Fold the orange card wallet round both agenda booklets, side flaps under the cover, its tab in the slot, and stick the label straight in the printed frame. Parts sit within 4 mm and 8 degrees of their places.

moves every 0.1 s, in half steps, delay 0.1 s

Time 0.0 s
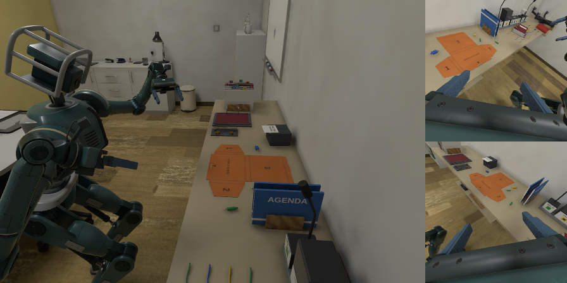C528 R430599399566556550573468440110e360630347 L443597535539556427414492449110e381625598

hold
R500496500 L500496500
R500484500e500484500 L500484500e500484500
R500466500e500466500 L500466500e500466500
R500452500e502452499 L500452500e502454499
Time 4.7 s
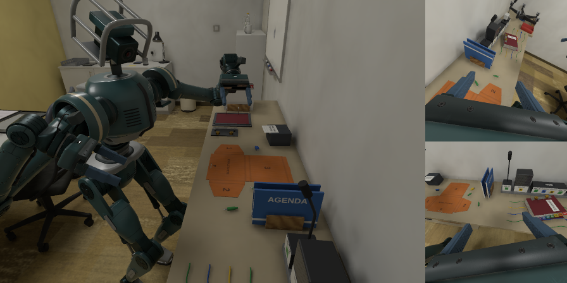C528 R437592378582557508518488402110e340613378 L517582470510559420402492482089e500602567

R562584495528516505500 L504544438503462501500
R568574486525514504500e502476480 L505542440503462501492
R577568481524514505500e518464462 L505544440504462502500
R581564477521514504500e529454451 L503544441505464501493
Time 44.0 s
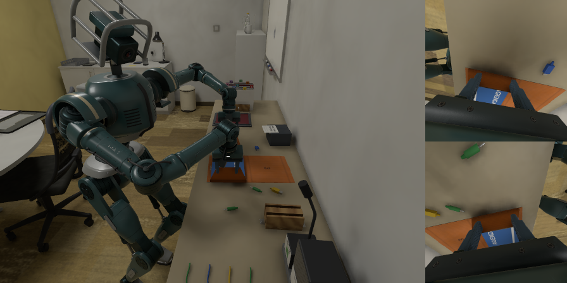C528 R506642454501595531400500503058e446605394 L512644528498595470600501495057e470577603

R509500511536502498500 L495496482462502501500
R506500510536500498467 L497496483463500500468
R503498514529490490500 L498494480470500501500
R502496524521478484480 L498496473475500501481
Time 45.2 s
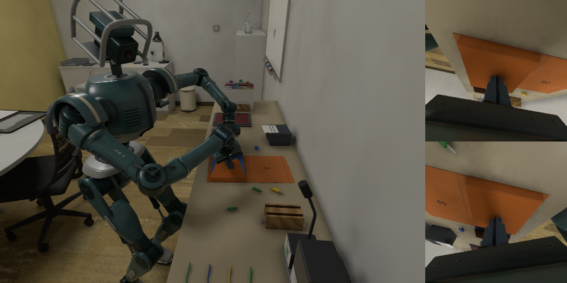C528 R509651479512588545412531464003e446614404 L511653504496579438600500494003e477585599

R501530513480478477500 L509526508
R501522506481478479500 L506518510
R502516499489486488500 L504512507
R500512493 L502512503
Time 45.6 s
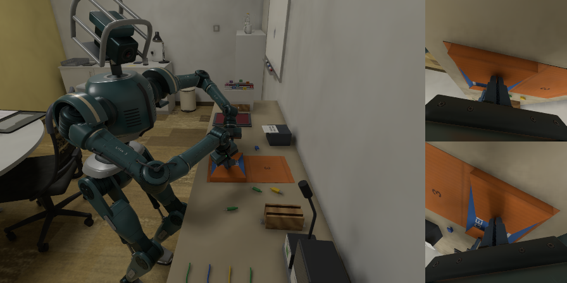C528 R509656481519591537423537448004e447613405 L513657506496579438600500494003e477586598

R500508488 L501508506
R498504488499498498505 L501502509
R493498492494490490500 L501502509
R489496497487482482505
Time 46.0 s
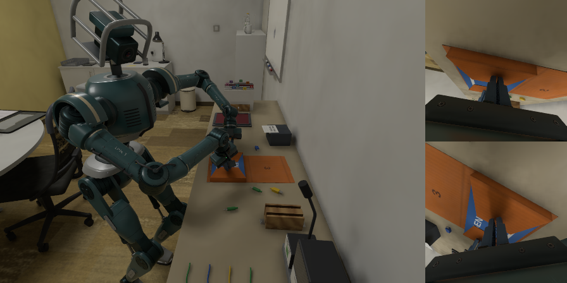C528 R509656480520591536425538446006e447614404 L513657506496578438600500494003e477586599

R488496502483478478500
R490498503482476476500
R491498505482476476500
R491496508482476476509
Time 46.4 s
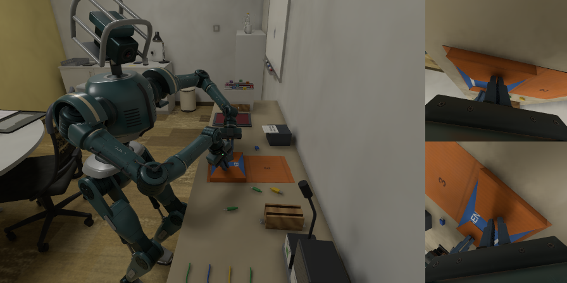C528 R506655480530591529442542431009e446612402 L513657507496578438600500494003e477586599

R491496508481476479500
R491496508479476480512 L499500503
R493496511480476477500
R493496516482476476516
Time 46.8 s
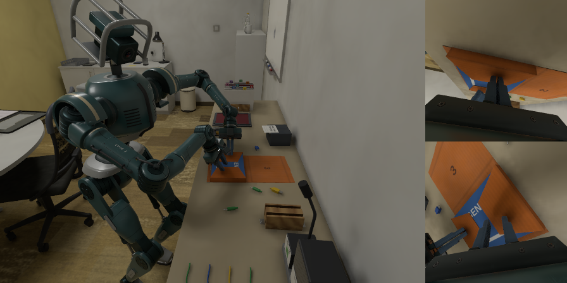C528 R504654482542588522464538415029e448609401 L513657507496579438600500494003e477586599

R492494518482478476500
R492496518480478477517
R490498519480478477500
R492498518480480477517
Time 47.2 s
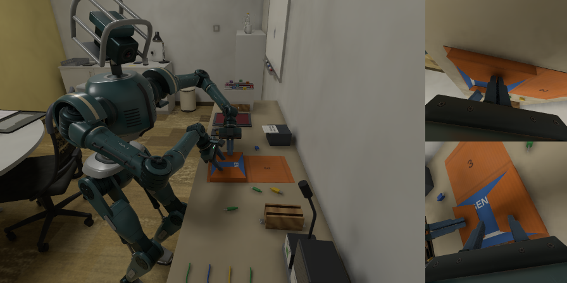C528 R503653485552583518483531407054e449608403 L513657507496579438600500494003e476586599

R492498518478480478500
R492502518478482478516
R493506520477486481500
R494508517476492482509
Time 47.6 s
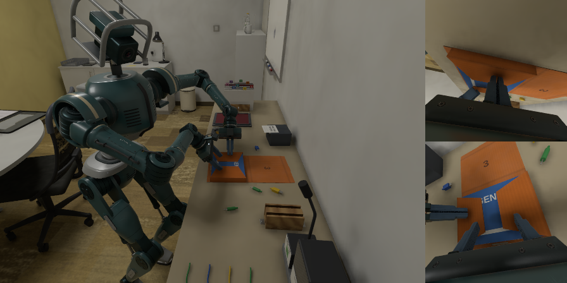C528 R501654490565575512501515401079e452606408 L513657507496579438600500494003e476585599

R496510516476504482500
R496512514477516483500
R496508509485514490500
hold
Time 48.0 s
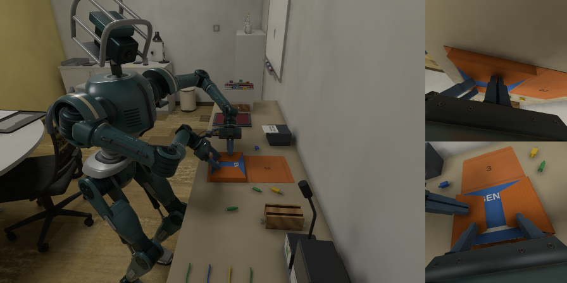C528 R500655492573569498497500400085e454607417 L513657507496579438600500494003e476585599

hold
hold
hold
L517478513509500499500
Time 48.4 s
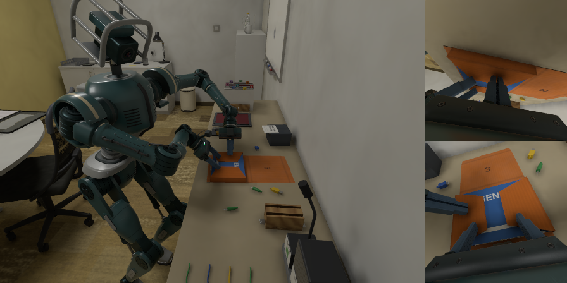C528 R500655492573568497496500400085e455607419 L513657507496579438600500494003e476585599

L536458526521498500507
L564466528530498499500
R500502500500500500505 L583492524534498499513
R501502497 L595506521537498500500e559526450
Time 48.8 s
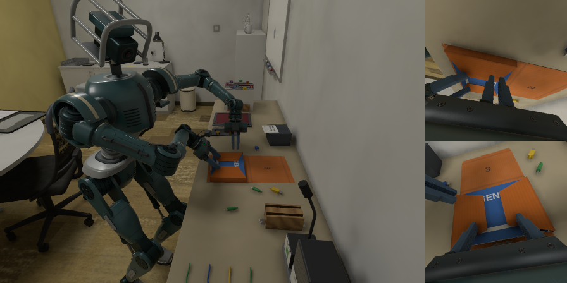C528 R500655492573568497496500400085e455607419 L522652512497587451600500495014e478585598

R500500496500498500500 L595508521538498499507
L597508520538498499500
L593510521537496497506
L594508522537496497500
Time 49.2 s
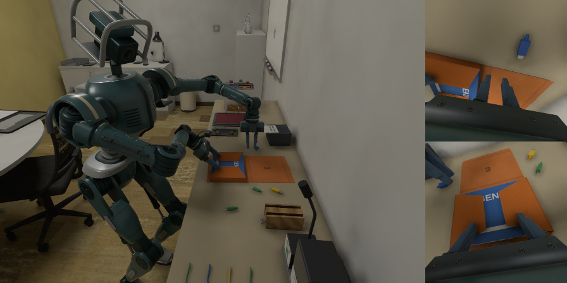C528 R500655492573568497497500400090e455607418 L542653516498597476600501497028e491591586

R502502499 L593510521537498497504
R502508499 L583518517534498499500
R500512500 L568530514527498498500
R498516501 L539540508515500498500
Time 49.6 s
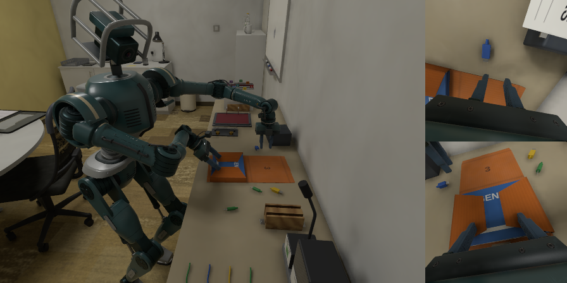C528 R500656492573568497496500400089e454607418 L560656520499600501600501499034e502593569

R497524499 L514544501
R499532498 L503536498
R498538497 L502526499
R497540495
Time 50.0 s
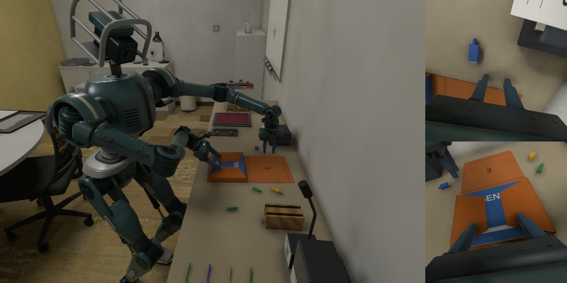C528 R500656492575566498497500400089e454608419 L563663520500600505600500499034e504596562

R497542495 L502508499
hold
L503504501
hold
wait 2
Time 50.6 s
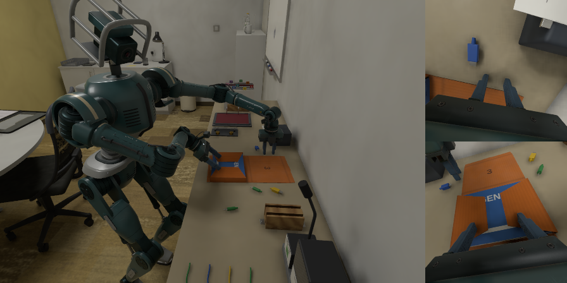C528 R500656493577564498497500400089e454608419 L563664520500600505600500498034e504596562

hold
L505506501
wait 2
L502506492
L502504483
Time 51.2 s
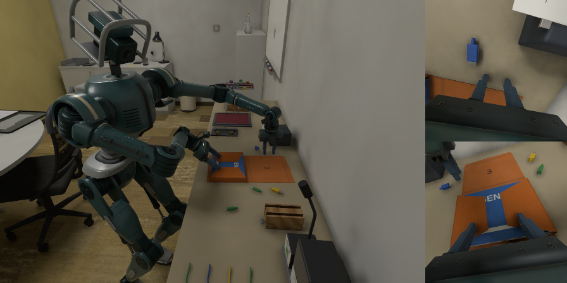C528 R500656493577564498497500400089e454608419 L563664520500600505600500498034e504596562

R498542492 L502504476
L501504478
L504502486
L505500488
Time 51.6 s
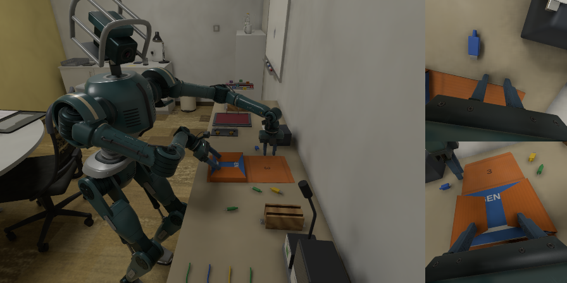C528 R500656493577564498497500400089e454608419 L563664517500600506600500499034e505597559

L505494485
L505488485
L505480485
L501474486496498500500
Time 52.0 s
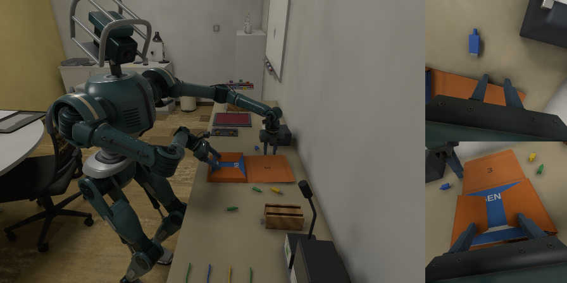C528 R500656493576564498497500400089e454608419 L563663516500600506600500498034e505596559

L499470487
L498472488496500500500
L503482485491512501500
L504492484485524502500
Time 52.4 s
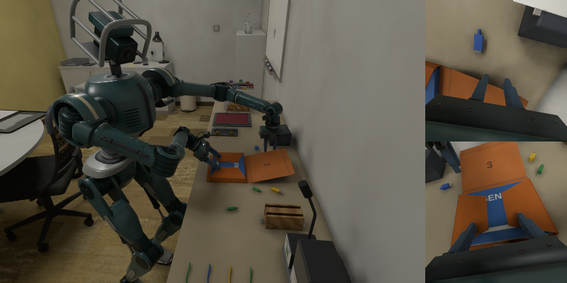C528 R500656493576564498497500400089e454608419 L563657515500600504600500496034e505594560

L505500485477526500500
L504502486468522497500
L502500487466516492500
L501496486464514489500
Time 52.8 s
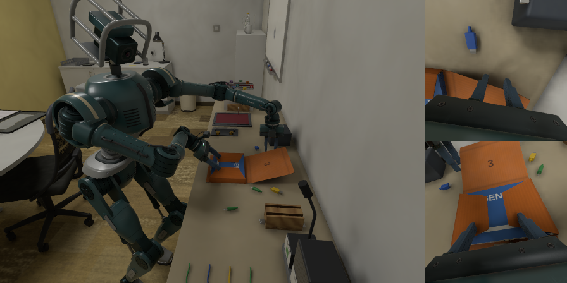C528 R500656493576564498497501400089e454608419 L563657514501599488598497482034e504595564

L501492486465512483500
L499492487467510479500
L499492487468508477500
L499492487470506476500
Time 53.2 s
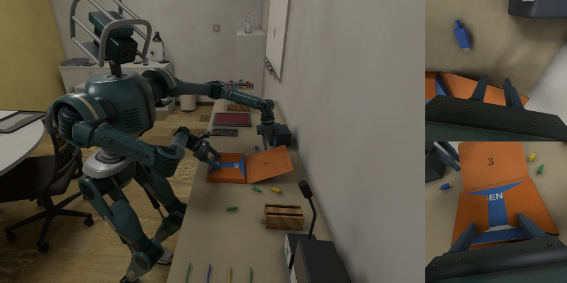C528 R500656493576564498497501400089e454608419 L563655512514592463595477479034e496596577

L498490488473504474500
L496488489477502472500
L496484489479500471500
L496486489482500473500
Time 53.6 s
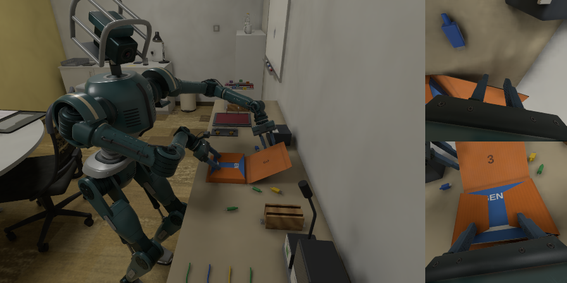C528 R500656493576564498497501400089e454608419 L562652511529581449589458483034e490596585

L497490490490502483500
L498496492496502493500
hold
hold
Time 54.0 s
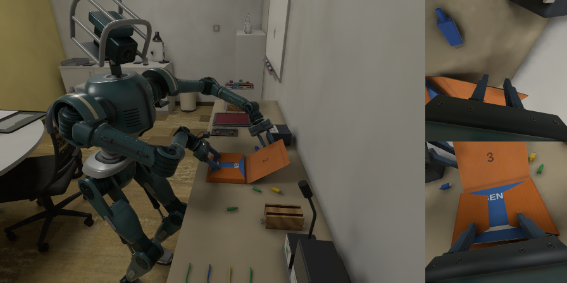C528 R500656493576564498497501400089e454608419 L562650511537575445584448486034e486594589

L493494492491504505497
L485484495485506511500
L481480495485508513496
L479478496483508514491
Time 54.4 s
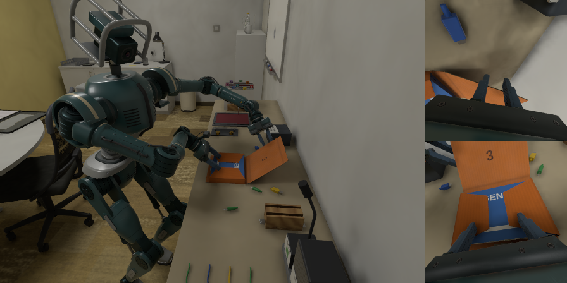C528 R500656493576564498497501400089e454608419 L560648511533573440586451487028e485594590

L470474496484510521500
R498540492500502512500 L461472497484514528493
R497536490500506512500e500500504 L454474496484516532500
R498530488500512512500e504492507 L451476496484516532494
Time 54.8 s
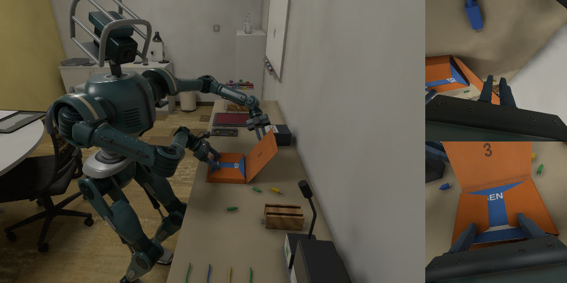C528 R500656492576565497496501400089e454608419 L553643511516570430592464485015e484592592

R497524490 L443482498487516533500
R498518492 L437484499487516533500
R499518494500502507500 L434490501488516535500
L436496500489516534500
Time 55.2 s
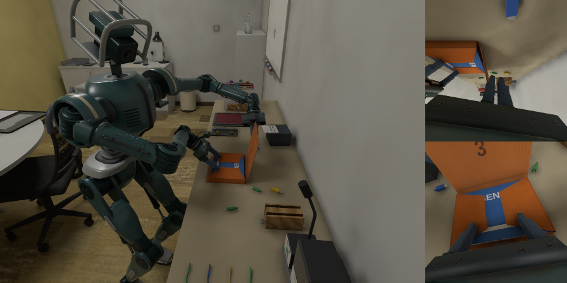C528 R500656491574567494491500400089e455606420 L540639511493564423596484477008e483591593

L448500493494510522500
L460502482498502508503
L461504476502494499503
L459508480503488494497
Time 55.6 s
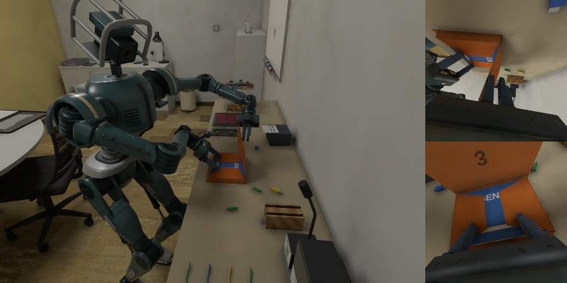C528 R500656491574567493491500400089e455606420 L529639508482560422596494474010e480590596

L455512486507484492500
L454516492508482491500
L458520494508482491500
L461524497508486491500
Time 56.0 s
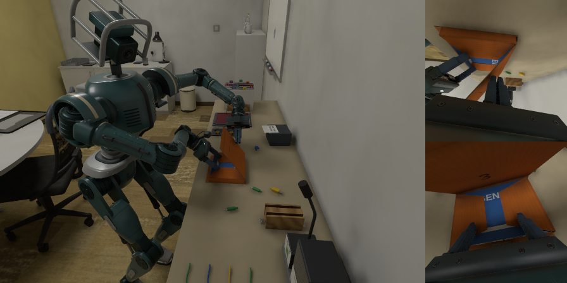C528 R500656491574567493491500400089e455606420 L521641506495564424598489484003e475584600

L473524497509492495500
R499516498 L484520496508496498500
R496506498 L494514497
R487496498501500506492 L496510498
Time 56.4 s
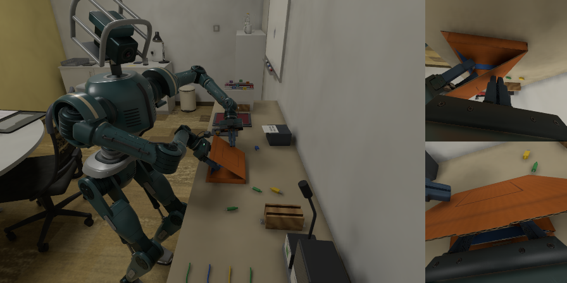C528 R500656491574567493491500400089e455606420 L515645506502569427598486489003e472581602

R455492498510496513500 L499508498
R424490500517494522488 L499506498
R420494497524498526500 L497506499
R438496496526504525493 L497508499
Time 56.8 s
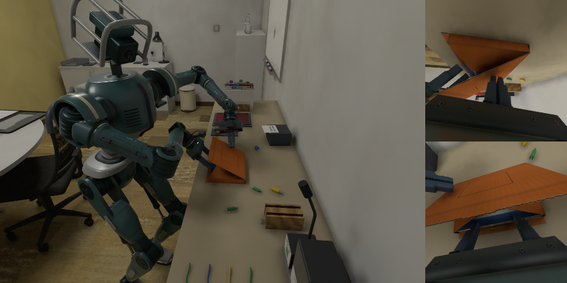C528 R489654491566575501493508401073e454607415 L515646506502569427598486489003e472581602

R454496496526510522500 L495516499502500499500
R460494495527512524493 L493520500505498497500
R465496495525514523500 L493524500508498498500
R470496496522516522500 L495524499508500498500
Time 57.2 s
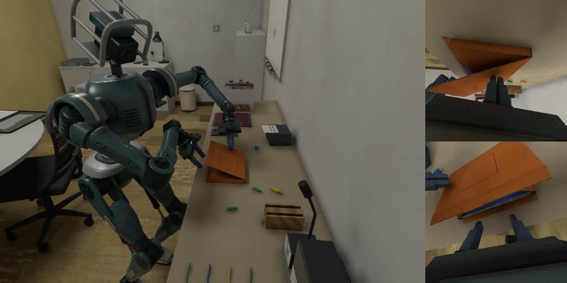C528 R479653490553584513483525405059e449611408 L514649506503570429598485490003e472581602

R483496498521522520500e486516487 L495524499507500496500
R495496499520526519500 L496524498505498497500
R500496500519528517500 L499526498505498497500
R500494500518528515496 L499526498505498497500
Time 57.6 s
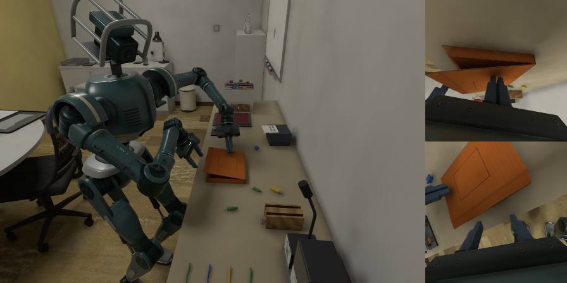C528 R476652489543588518464535414059e446615404 L512654505505574433598484489003e473583601

R500494500516528516500 L500522500505500497500
R500496500514530517500 L500518500
R505496501513530515500 L500514500
R511496503513532511500
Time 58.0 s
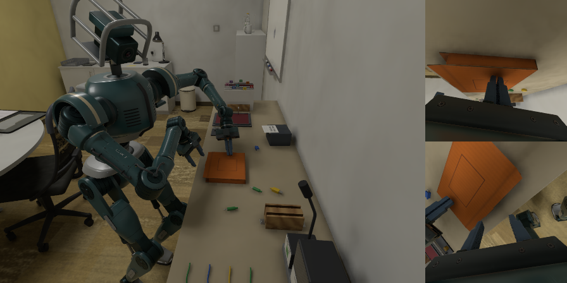C528 R476650489537591520443539428055e444619405 L512657505507575434598482489003e474585601

R517496502512534509500
R520496502511534507500
R522496501509534508500
R521494504509534508500
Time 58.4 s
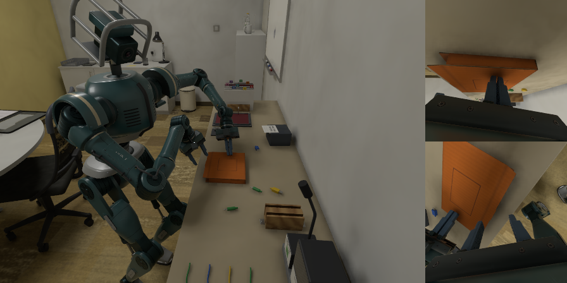C528 R479649490536591520425540448055e443623408 L512657505507575434598482489003e474585601

R521496504509536508500
R523496503510536506500
R523498503506536503500
R524500502502536503500
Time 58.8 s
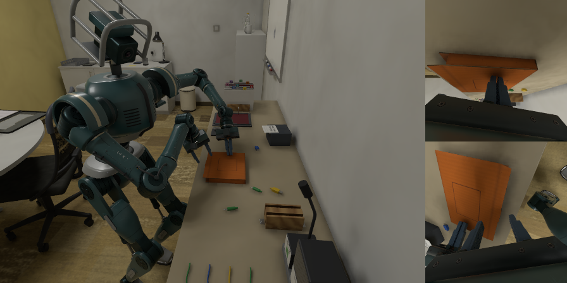C528 R483648491535592518412539472055e443625413 L512657505507575434598482489003e474585601

R524502505499536503500
R524502505499536503500
R524500505500536500500
R523500503500534500500
